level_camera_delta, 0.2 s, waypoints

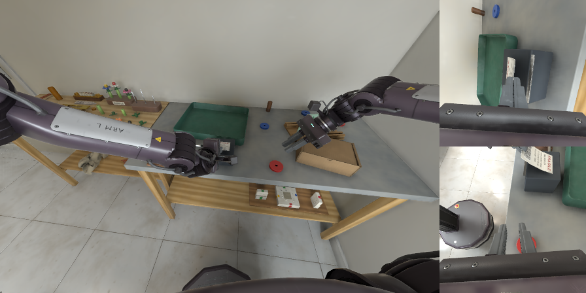R 250 385 383, -65 76 -3, -6 -1 100, 20. L -2 430 412, 29 55 79, -7 83 -55, 0. Base. Camera 554, 0 71 71, 100 0 0

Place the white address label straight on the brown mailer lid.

R500500500 L500478501500500500500 B500500500
